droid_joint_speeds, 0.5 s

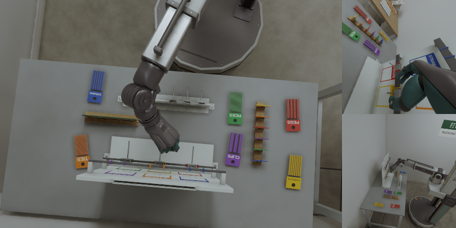R joints 8 88 135 43 -68 -102, 748 25 966, 40 -1 -92, 21 97 8, 43, tips 15 16 122, 24 77 123, 6 72 123, -8 31 78, -18 32 70. Torso joints 668. Base. Camera 757 50 2066, -9 -3 -99, -34 94 0

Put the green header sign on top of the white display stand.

[0.19, -0.06, -0.019, -0.10, 0.15, 0.50, 0.74, 0.000, 0.018, 0.000, 0.000, -0.014, 0.000, 0.000, -0.002, 0.000, 0.000, 0.000, 0.000, 0.000, 0.000, 0.000, 0.000, 0.000, 0.000, 0.000]
